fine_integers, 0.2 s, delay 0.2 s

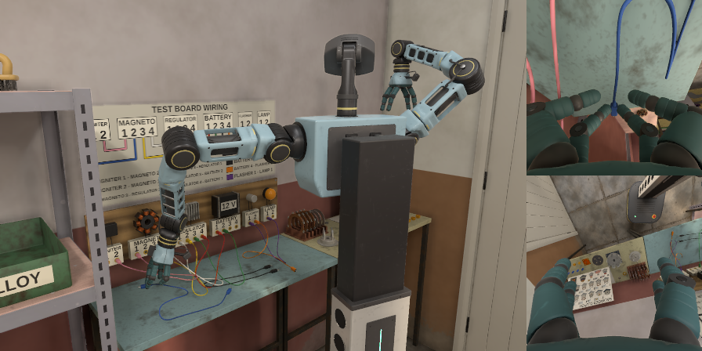R 266 -392 625, 0 0 -100, 0 100 0, 112, tips 19 -66 131, 19 66 131, -19 66 131, -19 -66 131. L 239 594 81, 0 35 -94, -100 1 0, 29, tips 19 23 109, 19 -23 109, -19 -11 133, -19 11 133. Base. Camera -946 686 692, 90 -37 -22, -38 -93 -1
26554,-39232,62461,0,-31396,-8,11170,1857,-6584,13116,1857,6569,13122,-1857,6569,13122,-1857,-6568,13122,23904,59440,8091,-20144,20323,3658,2933,1857,2268,10906,1857,-2285,10913,-1857,-1116,13279,-1857,1127,13291,0,0,0

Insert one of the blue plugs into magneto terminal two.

26559,-39220,62466,1,-31394,-11,11170,1857,-6583,13116,1857,6567,13123,-1857,6567,13122,-1857,-6567,13123,26227,58649,11347,-13195,24845,2387,2991,1857,2324,10915,1857,-2369,10888,-1857,645,12485,-1857,-645,12508,7,4,-4
